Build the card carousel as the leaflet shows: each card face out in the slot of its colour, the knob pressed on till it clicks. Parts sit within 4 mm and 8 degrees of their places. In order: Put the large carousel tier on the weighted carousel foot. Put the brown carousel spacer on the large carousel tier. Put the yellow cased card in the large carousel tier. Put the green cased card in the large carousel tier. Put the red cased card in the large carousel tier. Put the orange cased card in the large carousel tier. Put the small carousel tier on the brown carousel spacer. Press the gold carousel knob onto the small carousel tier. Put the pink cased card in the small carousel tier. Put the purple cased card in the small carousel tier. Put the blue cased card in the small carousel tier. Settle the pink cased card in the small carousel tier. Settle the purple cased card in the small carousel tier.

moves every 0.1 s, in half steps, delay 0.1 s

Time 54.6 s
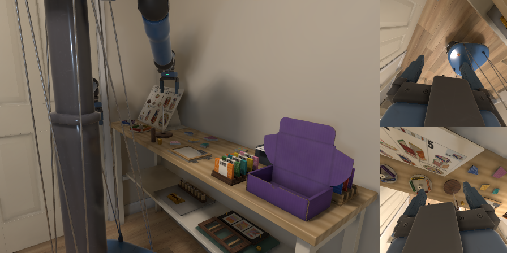C514 R466540650500600500592500461094e465491571 L358584610500600500588500452094e366535530

hold
hold
R484516501502496500460
R467534499506490499460
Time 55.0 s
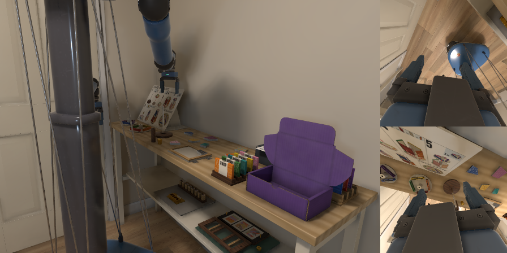C514 R466541650500600500592500461094e465491570 L358584609500600500588500452094e366535530

R445554499515474496460
R427570498526460496500
R415578499534452497460
R411578502540448500472
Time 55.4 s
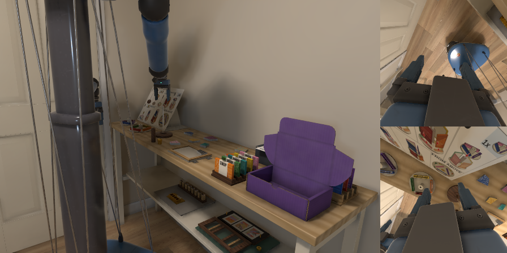C514 R452554650501599515599502484063e459500564 L358584610500600500588500452094e366535530

R411578500543448501500
R413578498541452506500
R413578498540454508500
R416576495538456508500
